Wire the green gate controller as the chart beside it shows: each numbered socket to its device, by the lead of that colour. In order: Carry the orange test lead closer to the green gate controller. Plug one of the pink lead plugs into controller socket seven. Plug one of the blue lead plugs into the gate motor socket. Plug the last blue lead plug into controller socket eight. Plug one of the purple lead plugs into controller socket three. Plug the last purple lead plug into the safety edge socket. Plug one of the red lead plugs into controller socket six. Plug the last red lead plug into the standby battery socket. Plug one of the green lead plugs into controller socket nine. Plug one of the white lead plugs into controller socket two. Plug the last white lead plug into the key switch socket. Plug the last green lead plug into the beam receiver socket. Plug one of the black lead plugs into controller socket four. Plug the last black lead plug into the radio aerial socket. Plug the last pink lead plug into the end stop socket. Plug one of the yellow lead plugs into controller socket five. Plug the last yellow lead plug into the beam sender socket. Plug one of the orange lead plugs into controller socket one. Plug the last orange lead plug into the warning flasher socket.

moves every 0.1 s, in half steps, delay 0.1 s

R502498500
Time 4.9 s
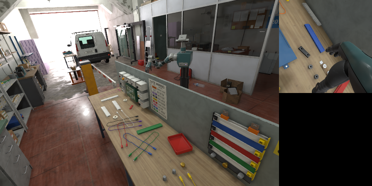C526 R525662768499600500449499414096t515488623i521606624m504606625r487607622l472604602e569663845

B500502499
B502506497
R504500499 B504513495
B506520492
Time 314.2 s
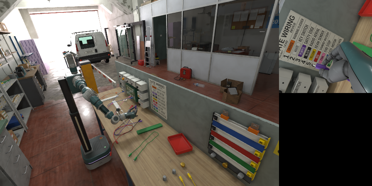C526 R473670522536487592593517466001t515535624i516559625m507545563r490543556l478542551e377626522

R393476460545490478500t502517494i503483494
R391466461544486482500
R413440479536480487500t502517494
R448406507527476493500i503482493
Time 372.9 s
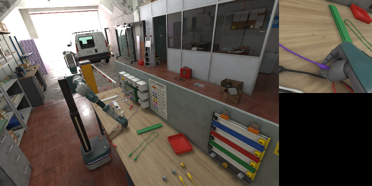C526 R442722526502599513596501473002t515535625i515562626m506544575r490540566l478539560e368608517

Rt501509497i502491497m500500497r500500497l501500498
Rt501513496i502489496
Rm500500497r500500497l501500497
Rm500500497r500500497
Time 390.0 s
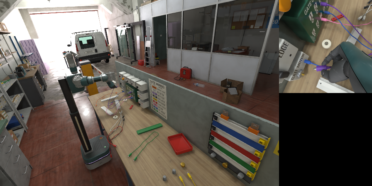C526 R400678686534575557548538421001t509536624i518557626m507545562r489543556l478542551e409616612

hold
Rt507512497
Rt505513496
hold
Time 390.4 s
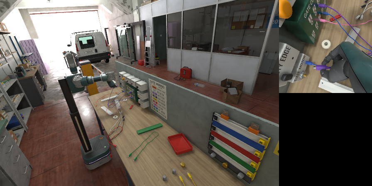C526 R401676686535575556546539420002t512535625i517559626m507545562r489543555l478542550e409615612

hold
hold
hold
R512500510500508500500t502513496
R528500521500518502500
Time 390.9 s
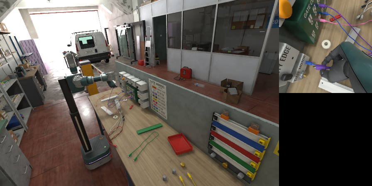C526 R401676686535575556546539420002t513535625i517559626m507545562r489543555l478542550e409615612

R545500535500526502500
R553498537498530502500
R548498532498522500500
R534498522
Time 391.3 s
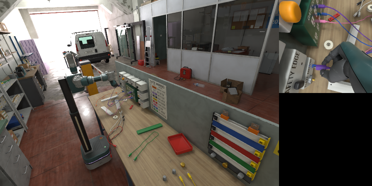C526 R410677692542576550531539413002t512535625i517559626m507545562r489543555l478542550e407617617

R516498511500502498500
R505498503
hold
hold
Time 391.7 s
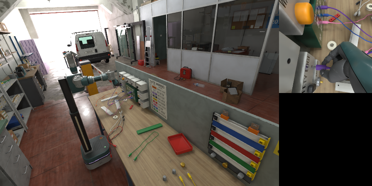C526 R415677695545576547527538412002t512535625i517559626m507545562r489543555l478542550e406617620

R500500502500506502500t502512496
R502500502499510504500t502511497i501488496
Rt502510497
R498500502i501489496l501500501
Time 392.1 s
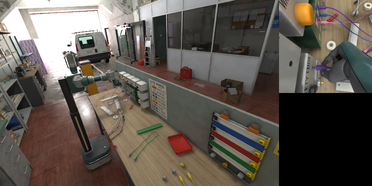C526 R416677695545577545523538411002t511535624i516559626m507545562r489543555l478542550e406617620

R500500502m500500501r500500501
R503500504
Ri501490497
R500498502t503510498m500500501
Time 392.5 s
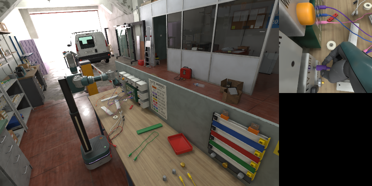C526 R417677695545577545523538411002t510534624i516558626m507545563r490543556l478542551e406617621

Rt503511497i502488496
R501500504t503510497i502489496
R501500504t503511497i502487496
R503500504t504513496i503486495m500500499
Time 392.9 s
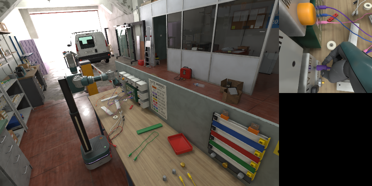C526 R417677695545577545523538411002t510535624i516559626m507545564r490543556l478542551e406617621

Rt504514496i503484495
Rt504515496i503483494
Rt504516495i502482493r500500499
hold
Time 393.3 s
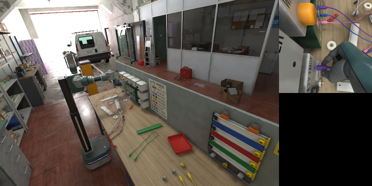C526 R417677695545577545523538411001t510536624i517558626m507545563r490543556l478542551e406617621

Rt505516495
R499500504502502500500
R499500504508504499500
R499502504514506500500
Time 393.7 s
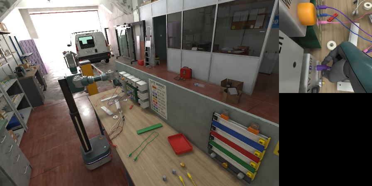C526 R417677695546577545522539411001t509536624i517558626m507545563r490543556l478542551e406617621

R500502502518508499500
R499502504514506500500
R499500504508504499500
hold
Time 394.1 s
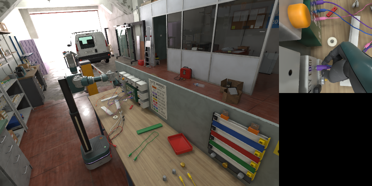C526 R417677695548572550518548414001t509536624i517558626m507545563r490543556l478542551e407619618

hold
R501500504497498492500
R501500506491498485500
R499500506489498482500
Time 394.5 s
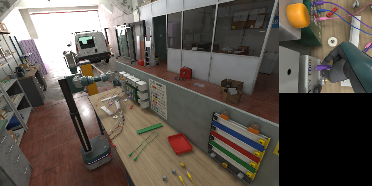C526 R417677695550571549520546413001t509536624i517558626m507545563r490543556l478542551e407619619

R501500506489498482500
R503500506494498487500
Rt506516495
hold
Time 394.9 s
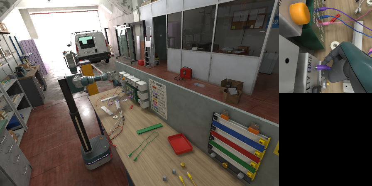C526 R417678696557569545525538411001t509536624i517559626m507545563r490543556l478542551e405618624

hold
R503498506499500508500t507517494i503480492
R505494505499500516500
R507492505499500518500
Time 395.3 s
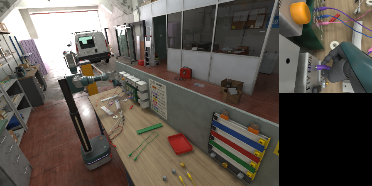C526 R417678696554571545523539411000t510537624i519559626m507545563r490543556l478542551e405618623

R507492505499500518500i499480492
R507492505500498520500
R505494505502498520500
R503496504500500512500t509517495
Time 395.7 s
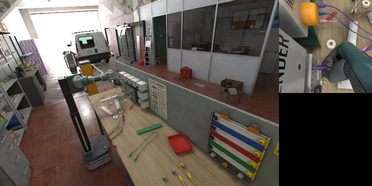C526 R418677696543579545518541411000t508536623i516558626m507545563r490543556l478542551e406618621

hold
hold
hold
R503500504503498495500t510520493i504477490
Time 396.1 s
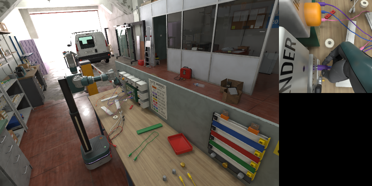C526 R418676696540580544516541410001t509536624i516558626m507545563r490543556l478542551e406618621

R505502503506496491500t510522492i505476489
R507502503i504475489
R507500507501498496500
R508500509
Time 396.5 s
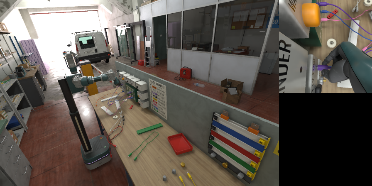C526 R419677696542578547519543412000t508536624i516558626m507545563r490543556l478542551e407618619

R510500508t511522492
hold
hold
hold
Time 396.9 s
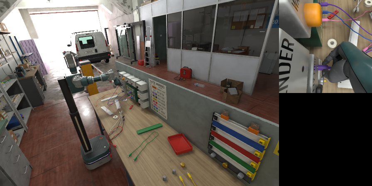C526 R419677696542578547520543412000t508537624i516558626m507545563r490543556l478542551e406618620

R507502507502502500500
R508502509502504500500
R508500509502504498500
hold
hold
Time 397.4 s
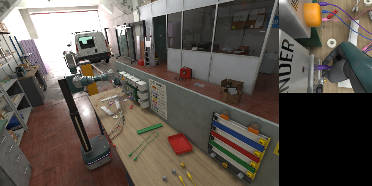C526 R419677696543578546518543412000t508537623i516558626m507545563r490543556l478542551e406618620

hold
R505502507t506511497i502487496
R503502506t500501500i500499500
R503502504t500499500i500501500
R501500504t501498500i500501500
R496486501t501498500i500501499
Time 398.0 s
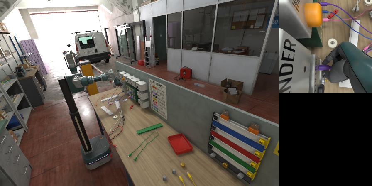C526 R420677697543577547518543412003t507535624i515561627m507545563r490543556l478542551e406618620

R487466496t501498500i500502500
R476452488t503492500i499507499m500498503r500500503l500498502
R464452482t505493501m500497505r500499504l501497503e502460489
R460454479t506494500i500504499m500500505r500498507l501498505e500446490
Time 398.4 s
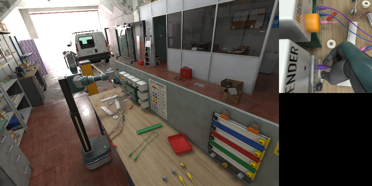C526 R417670696543577547519543412009t509530624i515565626m507544564r490542557l478540552e407615619

R459458477m500500504e497440492
R464468480t502499500r500501503l500500503e495448495
R471478487m500500502r500500502e495466497
R483488495t501500500m500500502r500500502l500500502
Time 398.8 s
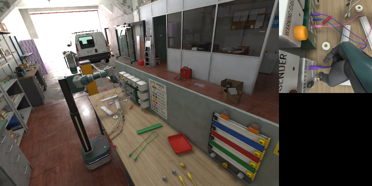C526 R410662691544577547519543412014t514526624i515568625m507543569r490541563l479539557e406603617

Rt501500500r500499503
Rm499500502r500500501l501500502
Rm499500502r500499501
R497498496500502502500t500499500i500501500m500500502
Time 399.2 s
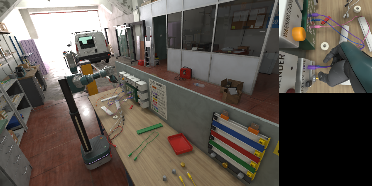C526 R409661690543577547518543412014t515526624i515568625m506543571r490541566l479539559e406602617

R498494478506506509500m500500502
R500492453511512518500m500501502
R503488424517518529500
R505486404521524537500
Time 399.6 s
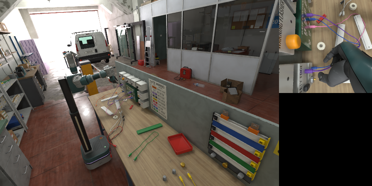C526 R409660684539578549509549413016t515525624i515569625m506543574r490540566l479539560e408602610

R509486391523528539500
R510490384523530539500
R511498380523530537500
R515504378520530533500
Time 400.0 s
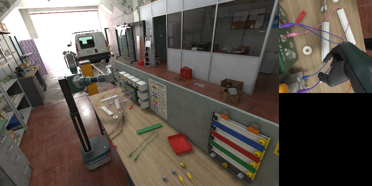C526 R411658661528579555477561424016t515525624i515569625m506543574r490540566l479539560e410607581

R516510375517530529500e447522349
R518514375513530526500
R519516377510530523500
R521520378507528519500
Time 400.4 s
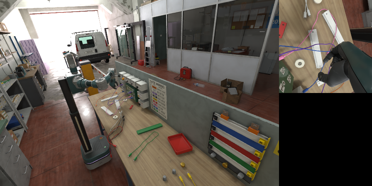C526 R415660635524577559449562440016t515525624i515569625m506543574r490540566l479539560e400612549

R521528380504526513500
R523532380500524510500e424508418
R521534380497524507500
R522536382493522505500
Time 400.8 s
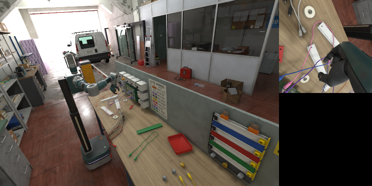C526 R420666609527578557433558453016t515525624i515569625m506543574r490540566l479539560e385616528

R520540383491520504500
R520540385488520502500
R518540385486518500500
R516542385482514499500
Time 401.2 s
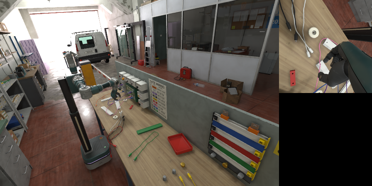C526 R425675584533582547425553460016t515525624i515569625m506543574r490540566l479539560e371617518

R516544385479512498500
R514544386477512498500
R510544386475510496500
R506542387473508497500e478502490
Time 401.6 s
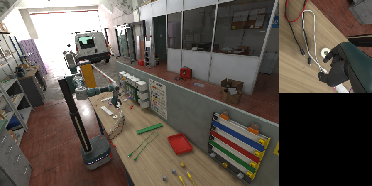C526 R429685559537587532422548460016t515525624i515569625m506543574r490540566l479539560e364616514

R504542386471506495500e482502491
R502542386471504495500e486500492
R498540385469502495500e489494494
R494540385467498496500e491496496
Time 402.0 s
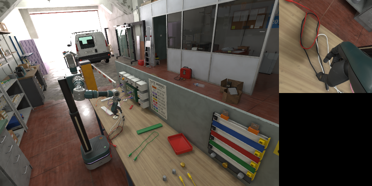C526 R431694534541590513422542453016t515525624i515569625m506543574r490540566l479539560e360616512

R488538386465496496500e491498496
R483536385465494496500
R479532384463492497500
R473530383463490498500
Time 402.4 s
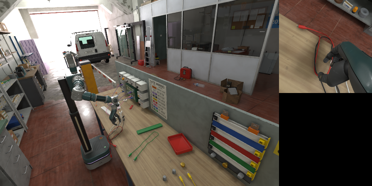C526 R429702508543590492425531442016t515525624i515569625m506543574r490540566l479539560e357615511

R467526384463488498500
R463520387465484498500
R461516395467484500500e489496496
R461512407472486501500
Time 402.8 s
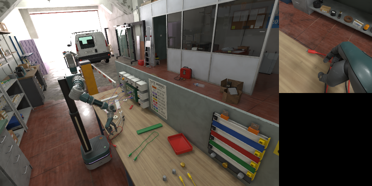C526 R422707483545585474431514429016t515525624i515569625m506543574r490540566l479539560e355613510

R471508430478488500500
R479506453484492501500
R488502478
hold
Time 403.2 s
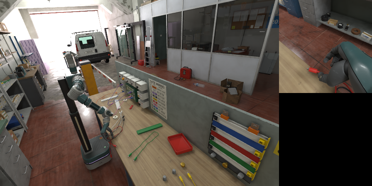C526 R417709469547581465437503422016t515525624i515569625m506543574r490540566l479539560e353612510

hold
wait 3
R501498504
R503498504
hold
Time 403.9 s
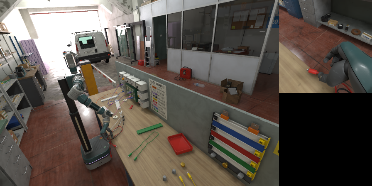C526 R417709469547581465437503423016t515525624i515569625m506543574r490540566l479539560e353612510

hold
hold
R511520492507496493500t500502500i499498500
R523542482514492487500t501503500i500497500
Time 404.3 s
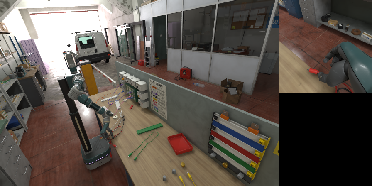C526 R418709469547581465437504422016t515525624i515569625m506543574r490540566l479539560e354612510

R529558479514494487500t501507499i501493499m500500498r500501498l500501498
R524558486510496490500t501500500i500499500m500501500r500501500l500501500
R513536494t500503499i500496499m500500499r500500499l500500499
R502510500t499497501i499502501m500500501r500500501l500499501
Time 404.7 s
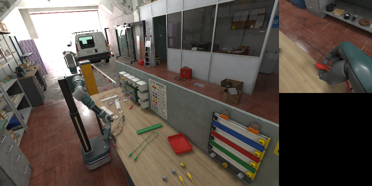C526 R424721465555579475441516421010t516529624i516565625m506544573r490541565l479540559e361616513

hold
Rr500500501l500500501
hold
hold
R498500502
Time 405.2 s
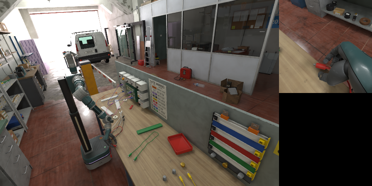C526 R424722465555579475441516421013t515527625i515567626m506544574r490540566l478539560e363617514

hold
R496500503
R496500503
R498502502
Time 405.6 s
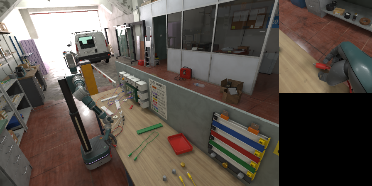C526 R424722465555579475441516421013t515527625i515567626m506544574r490540566l478539560e363617514

hold
R498502502
hold
Rt500506500i500493500
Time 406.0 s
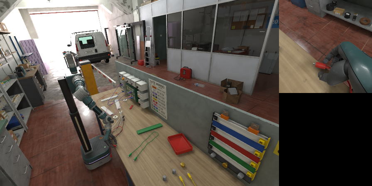C526 R424723465555579475441516421013t515527625i515567626m506544574r490540566l478539560e364617514

hold
Rt500506500i501492500
Rt500505500i501492500
Rt500505500i501496500
